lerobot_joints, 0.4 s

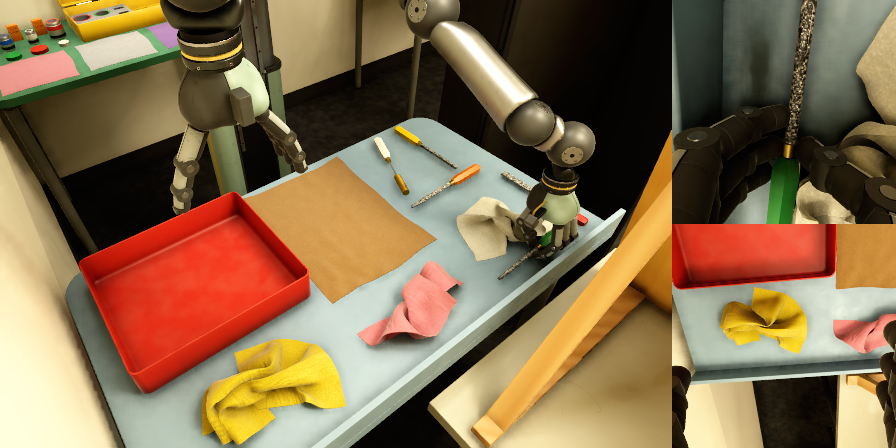R joints 128 43 -129 98 -74 25 50, 548 -308 363, 0 0 -100, 0 100 0, 126, tips 0 -75 145, 23 74 147, 0 74 147, -23 74 147. L joints 52 -7 16 23 37 -63 -36, 708 229 20, 10 0 -99, -99 -6 -10, 7, tips 0 16 144, 23 -5 146, 0 -8 146, -23 -14 146. Torso joints 841. Base. Camera 974 -470 714, -58 41 -70, 60 80 -2
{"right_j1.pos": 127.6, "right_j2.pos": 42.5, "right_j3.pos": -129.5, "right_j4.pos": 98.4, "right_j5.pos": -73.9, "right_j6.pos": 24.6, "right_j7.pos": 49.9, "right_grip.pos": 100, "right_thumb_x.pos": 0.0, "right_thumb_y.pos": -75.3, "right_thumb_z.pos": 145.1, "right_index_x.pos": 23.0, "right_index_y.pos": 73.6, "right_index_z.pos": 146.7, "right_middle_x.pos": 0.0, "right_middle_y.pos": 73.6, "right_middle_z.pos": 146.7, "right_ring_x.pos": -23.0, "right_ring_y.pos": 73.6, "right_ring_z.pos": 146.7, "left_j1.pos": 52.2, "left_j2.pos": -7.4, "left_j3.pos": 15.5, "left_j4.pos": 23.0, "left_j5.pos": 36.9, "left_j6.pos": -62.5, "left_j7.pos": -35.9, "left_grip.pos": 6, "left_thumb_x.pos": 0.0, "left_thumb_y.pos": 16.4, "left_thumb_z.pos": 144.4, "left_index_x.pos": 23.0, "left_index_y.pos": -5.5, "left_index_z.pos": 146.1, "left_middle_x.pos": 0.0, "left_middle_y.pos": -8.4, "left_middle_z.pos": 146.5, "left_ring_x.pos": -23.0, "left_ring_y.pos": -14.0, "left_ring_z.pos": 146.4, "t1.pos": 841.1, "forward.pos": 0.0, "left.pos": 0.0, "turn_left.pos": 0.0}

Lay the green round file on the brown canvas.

{"right_j1.pos": 127.6, "right_j2.pos": 42.6, "right_j3.pos": -129.5, "right_j4.pos": 98.5, "right_j5.pos": -73.9, "right_j6.pos": 24.6, "right_j7.pos": 49.9, "right_grip.pos": 100, "right_thumb_x.pos": 0.0, "right_thumb_y.pos": -75.3, "right_thumb_z.pos": 145.1, "right_index_x.pos": 23.0, "right_index_y.pos": 73.6, "right_index_z.pos": 146.8, "right_middle_x.pos": 0.0, "right_middle_y.pos": 73.6, "right_middle_z.pos": 146.8, "right_ring_x.pos": -23.0, "right_ring_y.pos": 73.6, "right_ring_z.pos": 146.8, "left_j1.pos": 51.3, "left_j2.pos": -8.1, "left_j3.pos": 14.7, "left_j4.pos": 26.9, "left_j5.pos": 40.4, "left_j6.pos": -65.0, "left_j7.pos": -39.0, "left_grip.pos": 0, "left_thumb_x.pos": 0.0, "left_thumb_y.pos": 7.4, "left_thumb_z.pos": 140.9, "left_index_x.pos": 23.0, "left_index_y.pos": -0.9, "left_index_z.pos": 144.1, "left_middle_x.pos": 0.0, "left_middle_y.pos": -3.8, "left_middle_z.pos": 144.5, "left_ring_x.pos": -23.0, "left_ring_y.pos": -8.7, "left_ring_z.pos": 144.4, "t1.pos": 841.1, "forward.pos": 0.1, "left.pos": -0.1, "turn_left.pos": 0.0}
